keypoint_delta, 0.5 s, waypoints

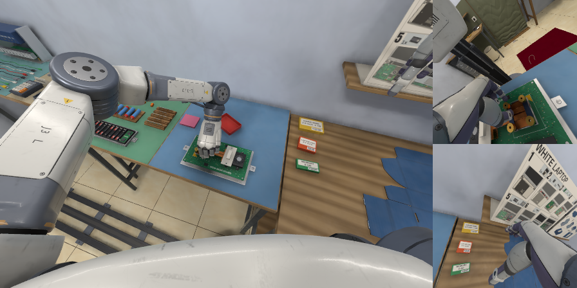R 416 201 325, 0 100 0, 73 0 68, 96, tips 15 -12 123, 21 106 124, 4 106 125, -13 107 122, -28 104 102. L -39 508 332, 0 100 0, 22 0 98, 11, tips 15 -28 124, 16 -65 125, 7 -44 74, -10 -40 66, -21 -39 60. Base. Head -5 54. Camera 567, 0 81 59, 100 0 0

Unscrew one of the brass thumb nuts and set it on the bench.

R500500500 L502499499510500485488500515t500495500i500506500m500500500r500500500l500500500 B500500500
